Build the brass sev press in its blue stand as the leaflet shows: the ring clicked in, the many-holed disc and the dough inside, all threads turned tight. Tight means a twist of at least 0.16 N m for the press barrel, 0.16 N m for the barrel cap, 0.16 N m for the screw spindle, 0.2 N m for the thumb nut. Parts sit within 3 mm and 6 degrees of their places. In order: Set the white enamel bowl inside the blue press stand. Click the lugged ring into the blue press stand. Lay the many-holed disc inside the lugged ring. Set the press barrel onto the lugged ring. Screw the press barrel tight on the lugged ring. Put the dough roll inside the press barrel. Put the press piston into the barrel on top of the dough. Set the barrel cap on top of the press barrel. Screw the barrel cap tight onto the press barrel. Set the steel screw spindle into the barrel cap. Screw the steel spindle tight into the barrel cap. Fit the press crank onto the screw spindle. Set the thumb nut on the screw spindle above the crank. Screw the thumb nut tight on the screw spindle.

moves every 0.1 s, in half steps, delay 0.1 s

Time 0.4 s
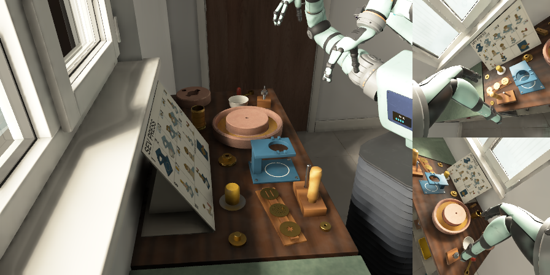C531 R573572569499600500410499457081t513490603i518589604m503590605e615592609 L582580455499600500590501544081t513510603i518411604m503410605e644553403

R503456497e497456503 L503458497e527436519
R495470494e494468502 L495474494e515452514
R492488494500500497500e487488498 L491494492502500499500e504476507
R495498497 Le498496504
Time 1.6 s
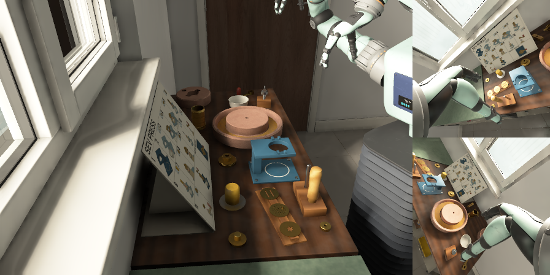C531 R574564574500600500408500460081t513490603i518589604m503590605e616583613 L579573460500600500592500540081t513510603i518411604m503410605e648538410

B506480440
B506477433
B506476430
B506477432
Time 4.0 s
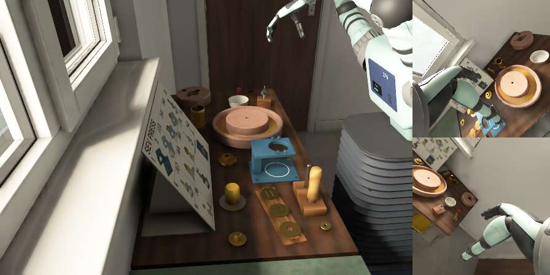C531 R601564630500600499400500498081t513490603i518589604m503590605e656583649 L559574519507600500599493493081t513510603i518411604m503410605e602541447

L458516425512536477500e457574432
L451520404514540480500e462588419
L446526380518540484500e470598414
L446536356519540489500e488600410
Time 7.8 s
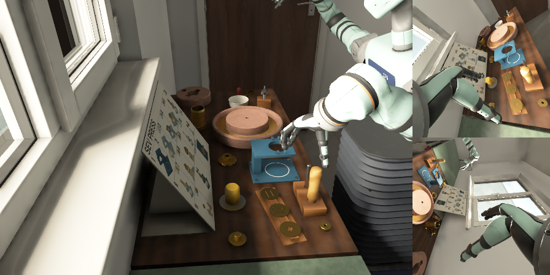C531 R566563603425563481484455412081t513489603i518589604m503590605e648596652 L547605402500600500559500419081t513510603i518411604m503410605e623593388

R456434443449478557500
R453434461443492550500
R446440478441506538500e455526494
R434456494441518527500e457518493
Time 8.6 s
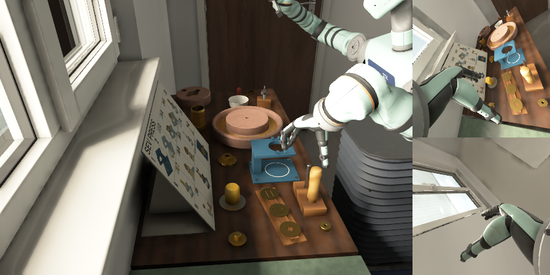C531 R536545593403501476509408462081t513489603i518589604m503590605e629603649 L547605402500600500559500419081t513510603i518411604m503410605e623593388

R427578486493544461500e445496479
R440594480506544452500e445490476
R456606477518540447500
R473610475529534445500
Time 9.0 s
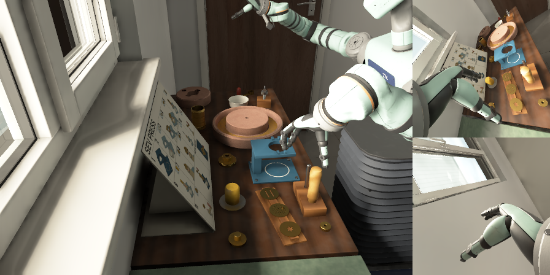C531 R520564591405530508469410468081t513489603i518589604m503590605e617603645 L547605402500600500559500419081t513510603i518411604m503410605e623593388

R492606478538528446500
R508596482545524448500e465472478
R519584489549518452500e470468478
R527570495548514455500e472474480
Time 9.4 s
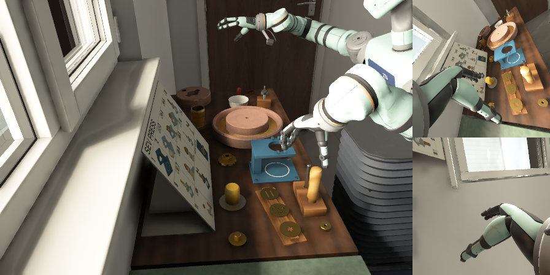C531 R519588588427556539432441456081t513489603i518589604m503590605e609598640 L547605402500600500559500419081t513510603i518411604m503410605e623593388

R530556501547512459500e473482481
R528542505544508465500e477484483
R527530506538506470500e481478482
R525520507533504477500e485484486
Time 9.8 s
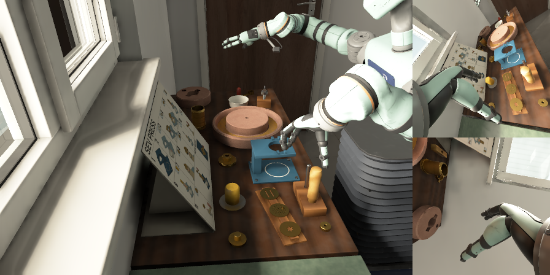C531 R525601589447556564417480448081t513489603i518589604m503590605e605592637 L547605402500600500559500419081t513510603i518411604m503410605e623593388

R521510509525504483500e488490489
R514510507516502488500e489498491
R507502502509500492500e493498495
R504500502
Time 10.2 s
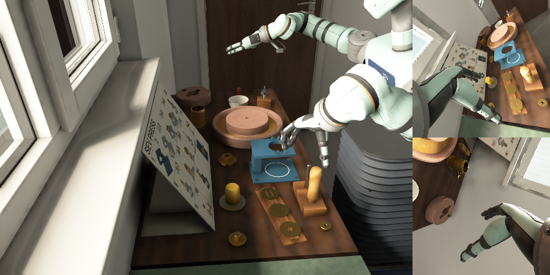C531 R529604590454550574415499448081t513489603i518589604m503590605e603590635 L547605402500600500559500419081t513510603i518411604m503410605e623593388

hold
hold
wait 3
R504496502
R504494502
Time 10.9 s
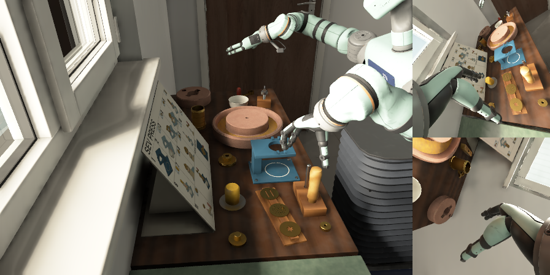C531 R529604590455550574415500448081t513489603i518589604m503590605e603589635 L547605402500600500559500419081t513510603i518411604m503410605e623593388

hold
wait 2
Rt500499500i500502500
Rt500494497i500508496m500504498
Rt499487493i500515491m500512493
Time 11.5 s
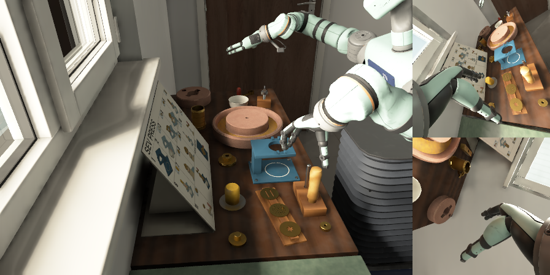C531 R529603590455550574415500448081t513489603i518590604m503590605e603589635 L547605402500600500559500419081t513510603i518411604m503410605e623593388

Rt500483489i500521486m500516490
Rt499485489i500516489m500516489
Rt499491492i500511491m500511492
Ri500506493m500506495
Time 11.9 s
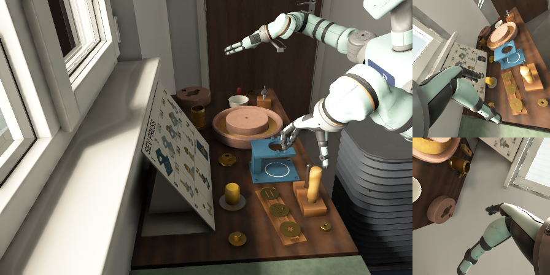C531 R529603590455550574415500448081t512471592i518607595m503607594e603589635 L547605402500600500559500419081t513510603i518411604m503410605e623593388

hold
Rt501499499
Rt501500500i500498501m500499501
R504508502t501505505i500488509m500493505
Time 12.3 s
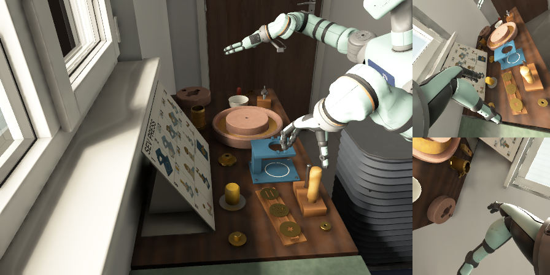C531 R529603590455550574415500448081t512469589i518611589m503611591e603589635 L547605402500600500559500419081t513510603i518411604m503410605e623593388

R504522502t501510508i500487510m500487509
R501544502t500511508i500493505m500489508
R501564502i500495503m500495503
R501578502t500504503i500496502
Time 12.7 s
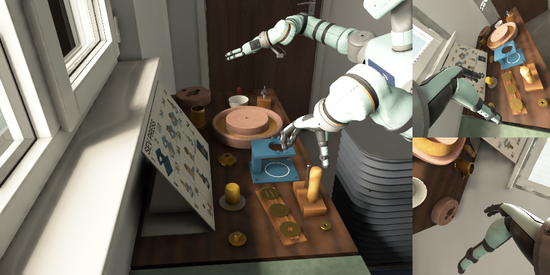C531 R529611591455550574415500448081t513478597i518600598m503599600e603591635 L547605402500600500559500419081t513510603i518411604m503410605e623593388

R503586500t500507503i500487506m500495501
R504590502t500497498i500499501m500499502
R503590503t500499499m500499501e495542497
R501586502t500508503i500497501m500498501e493540495
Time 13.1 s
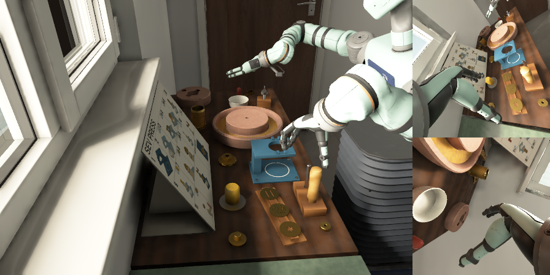C531 R529631591455550574415500448081t513482599i518593601m503597601e602600636 L547605402500600500559500419081t513510603i518411604m503410605e623593388

R503578500t501522506i500486503m500492501e495540494
R503562500t500499500i500502499m500501500e495534494
R503540500
R503522500
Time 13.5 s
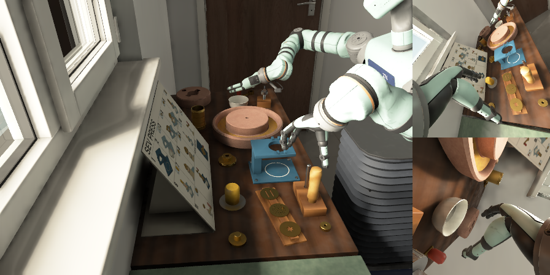C531 R529646590455550574415500448081t513490602i518590602m503595601e602608635 L547605402500600500559500419081t513510603i518411604m503410605e623593388

hold
R503498503t500498499
hold
hold
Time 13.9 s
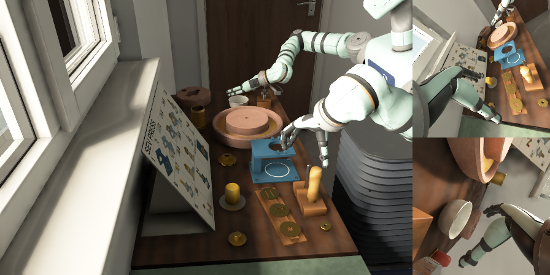C531 R529648591455550574415500448081t513482600i518597600m503598601e602610635 L547605402500600500559500419081t513510603i518411604m503410605e623593388

R502498499
R500510497
R500522497498502501500
R500530497
R502534499
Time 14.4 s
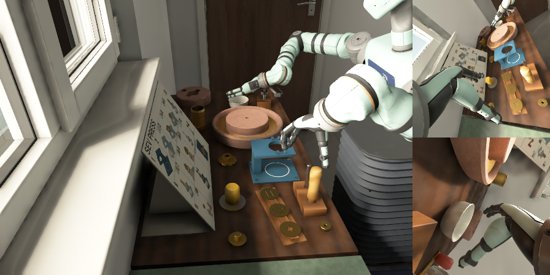C531 R529651590455550574414500448081t513482599i518597600m503598601e601612635 L547605402500600500559500419081t513510603i518411604m503410605e623593388

R502534499
R503532500
R501524502
R501518502
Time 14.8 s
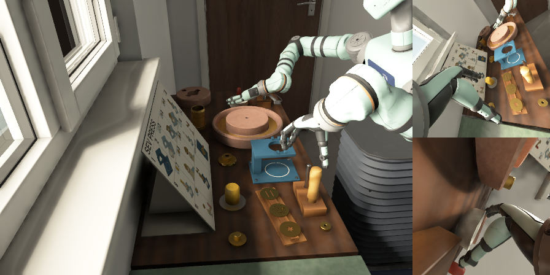C531 R529659590455550574414500449081t513482599i518597600m503598601e601617633 L547605402500600500559500419081t513510603i518411604m503410605e623593388

hold
hold
hold
Rt500506503i500494503m500494503
Rt500511505i500489505m500489504
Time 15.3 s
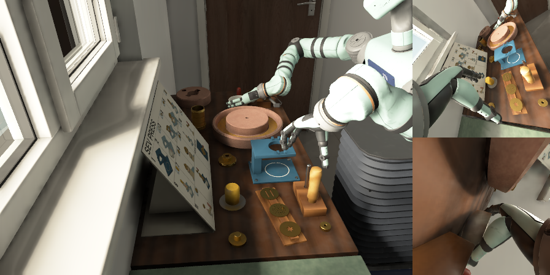C531 R529662590455550574414500449081t513482599i518597600m503598601e601618633 L547605402500600500559500419081t513510603i518411604m503410605e623593388

Rt500511505i500488505m500488504
Rt500512503i500490503m500489502
Rt500498500i500504499
Rt500502500i500495501m500498500
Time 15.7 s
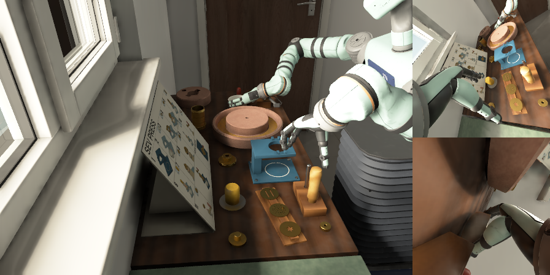C531 R529662590455550574414500449081t513492604i518586605m503587605e601618633 L547605402500600500559500419081t513510603i518411604m503410605e623593388

Rt500508502i500491502m500497501
Rt500516504i500486503m500496501
hold
Rt499517503i500487501m500492500
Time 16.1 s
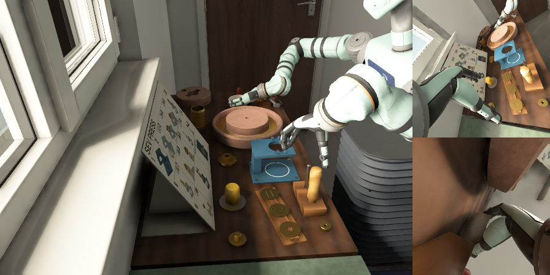C531 R529662590455550574414500449080t513492604i518583606m503585605e601618633 L547605402500600500559500419081t513510603i518411604m503410605e623593388

hold
Ri499486501
Rt500516503
R503498500
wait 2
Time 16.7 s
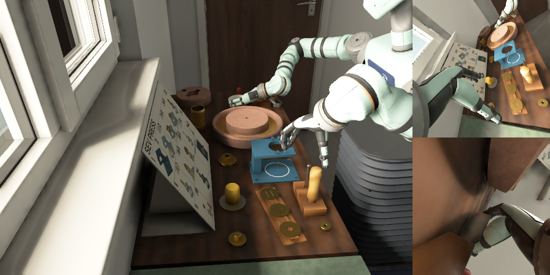C531 R529662590455550574414500449079t513492604i518583605m503585605e601618633 L547605402500600500559500419081t513510603i518411604m503410605e623593388

hold
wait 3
R501478502
R501454502e497472503
R503428500e497462503
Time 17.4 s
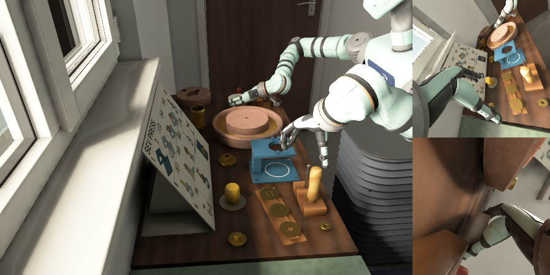C531 R529659590455550574414500449075t513495605i518580606m503584605e601617633 L547605402500600500559500419081t513510603i518411604m503410605e623593388

R505410493500498500500i500492500m501493500e497456503
R515412471500492500500e490464495
R525426446500486500500e481476485
R532454424500482500500m500493500e472496477
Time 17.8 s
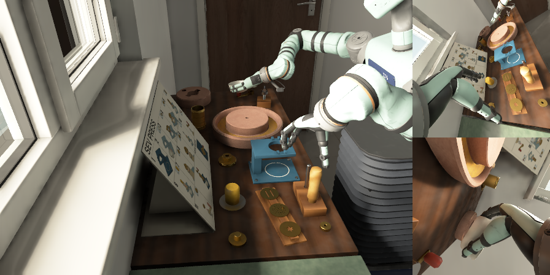C531 R531642585452550572417500445074t513495605i518579605m504583605e600608634 L547605402500600500559500419081t513510603i518411604m503410605e624593388

R539476411500478500500e465512469
R542488405501476502500e460522460
R541492406501476502500e459520453
R541494406500476500500e458518449
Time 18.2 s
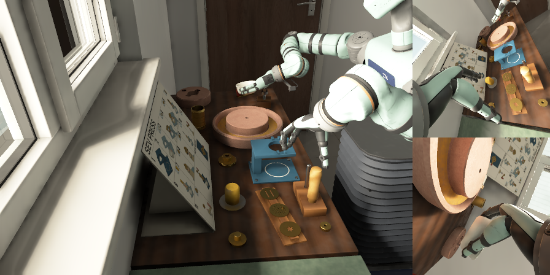C531 R538637565441550563427500432073t513495605i518579605m504583605e593609628 L547605402500600500559500419081t513510603i518411604m503410605e623593388

R542492405499474498500
R542494405500474500500
R541492406498476501500
R542492408500476500500
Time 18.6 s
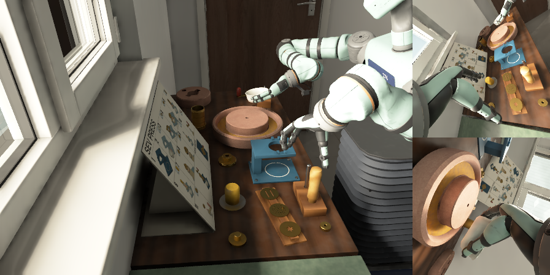C531 R546636543430550551441500419073t513495605i518579605m504583605e584614615 L547605401500600500559500419081t513510603i518411604m503410605e623593388

R542492408500474500500e470508428
R542492408500474500500e474502427
R542492408500476500500e477502425
R542492408497476500500e481502424
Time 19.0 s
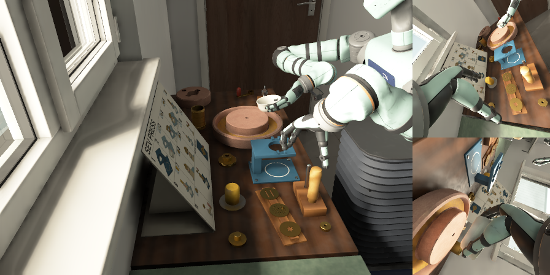C531 R554635522422550537457500410073t513495605i518579605m504583605e577617599 L547605401500600500559500419081t513510603i518411604m503410605e623593388

R541492406497474500500e485498425
R539492408500474500500e489494427
R540492409500474500500e494492429
R542492408499474498500e498490430
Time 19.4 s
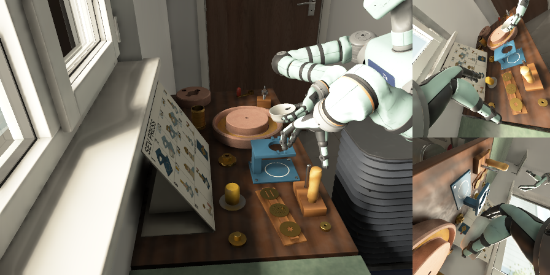C531 R562634501416550522475500403073t513495605i518579605m504583605e573616581 L547605401500600500559500419081t513510603i518411604m503410605e623593388

R541492406499474498500e502488432
R539496408498474501500e504486438
R539506413498474501500
R532534430500478500500
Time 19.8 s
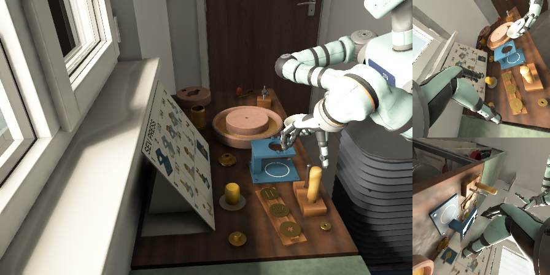C531 R570634479413549506493500400073t513495605i518579605m504583605e573614565 L547605401500600500559500419081t513510603i518411604m503410605e623593388

R522564449499484498500
R512582474
R503586495t499513502i499491501e508540501
R500568503
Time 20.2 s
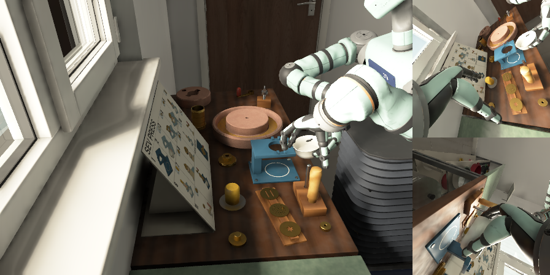C531 R574648469413550498502500400073t513495605i518579605m504583605e576620557 L547605401500600500559500419081t513510603i518411604m503410605e623593388

R501544504
R503520503
hold
hold
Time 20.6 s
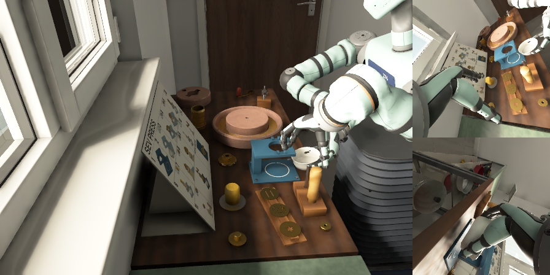C531 R574657469413550498502500400073t513495605i518578606m504583605e577625558 L547605401500600500559500419081t513510603i518411604m503410605e623593388

R501496502
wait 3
R486502502501500510500
R469506503503500519500
R459504504502500517500
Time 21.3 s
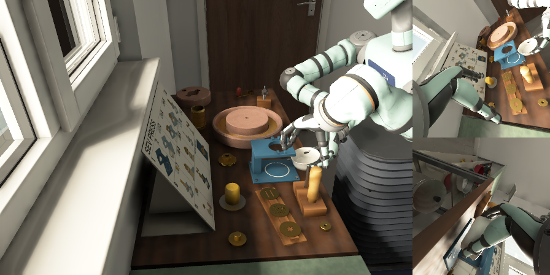C531 R573658469412548498502500400073t512495605i518578606m504583605e577625558 L547605401500600500559500419081t513510603i518411604m503410605e623593388

R454500503501500510500e492476507
R456498501501498504500
R456496501
R456498501500500500500
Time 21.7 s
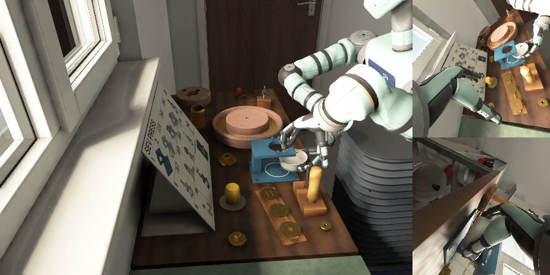C531 R562658469408540498503502400073t512495605i518578606m504583605e576621560 L547605401500600500559500419081t513510603i518411604m503410605e623593388

R455496500
R459498499
R466498500e496484501
R480502501
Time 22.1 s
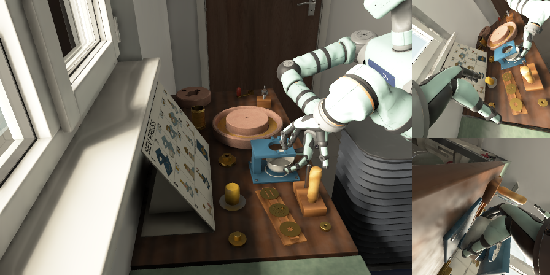C531 R552659469408540499502502400073t512495605i518578606m504583605e575618561 L547605401500600500559500419081t513510603i518411604m503410605e623593388

R494504502t500509502i500494501m500495500
R501502502t500503501i500498500m500498500
R501500502t500499500i500501500m500501500
Ri500502500m500502500
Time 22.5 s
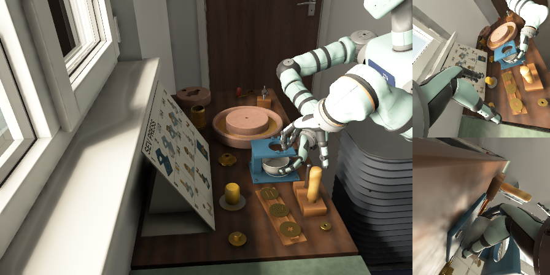C531 R550660469408540498503502400075t513494605i518578606m504583605e575617561 L547605401500600500559500419081t513510603i518411604m503410605e623593388

Rt500499500i500502500m500502500
Rt500499499i500502500m500503500
Rt500495497i500507499m500506499
Rt500486493i500514495m500511496
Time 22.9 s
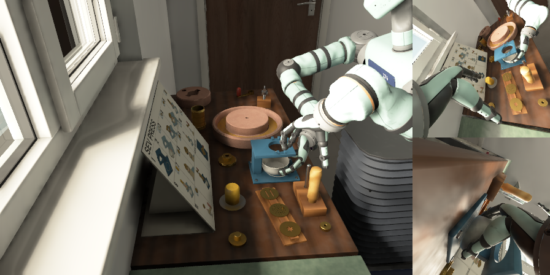C531 R549660469408540498503502400079t513492604i518581606m504586605e575618561 L547605401500600500559500419081t513510603i518411604m503410605e623593388

Rt500490495
Rt500495498i500508496
Rt501501500
hold
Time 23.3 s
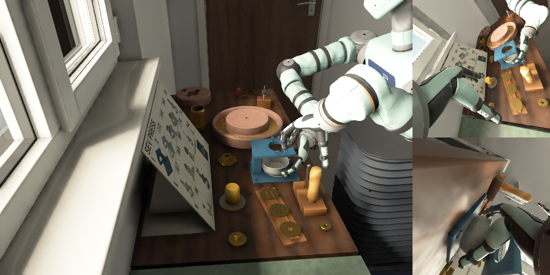C531 R549660469408540498503502400081t513481599i518594601m504596601e575618561 L547605401500600500559500419081t513510603i518411604m503410605e623593388

hold
hold
hold
Rt499499500
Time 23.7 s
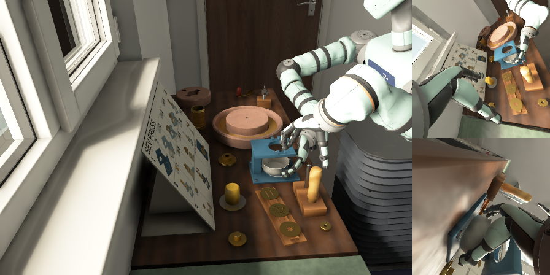C531 R549660469408540498503502400081t514484600i518595600m504597601e575618561 L547605401500600500559500419081t513510603i518411604m503410605e623593388

hold
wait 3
R494496502t500502500
R487494503t500506502i500497501m500498500
R486494502t500501500i500499500m500499500
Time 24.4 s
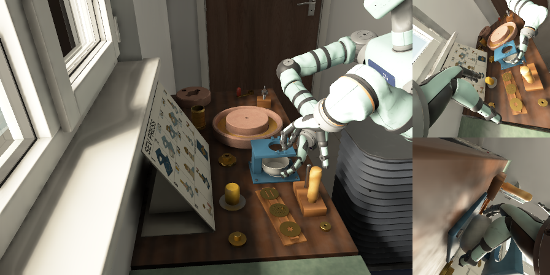C531 R548660469408540498503502400081t513484600i518595600m504596601e575617561 L547605401500600500559500419081t513510603i518411604m503410605e623593388

R489496502t500505502i500497501m500498500
R494496502t500510503i500494502m500497501
Rt500512503i499493502m500496501
Rt500509502i499494502m500497501
